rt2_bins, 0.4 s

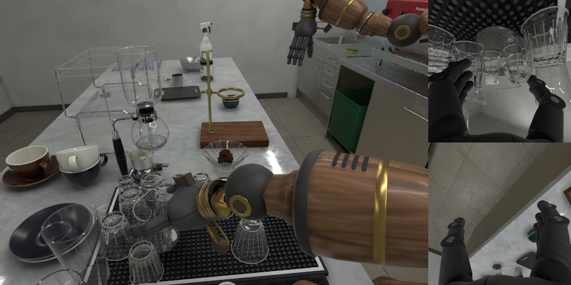R 699 -237 215, 0 0 -100, 0 100 0, 126, tips 0 -75 145, 23 74 147, 0 74 147, -23 74 147. L 581 640 93, 81 14 -57, -10 99 11, 100, tips 0 59 145, 23 -58 147, 0 -58 147, -23 -58 147. Camera 242 855 468, 57 -65 -50, -76 -65 -3

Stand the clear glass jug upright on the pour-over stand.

0 128 128 128 128 128 128 0 128 128 128 128 128 128 128 128 128 128 128 128 128 128 128 128 128 128 106 128 118 128 128 140 128 128 140 128 128 140 128
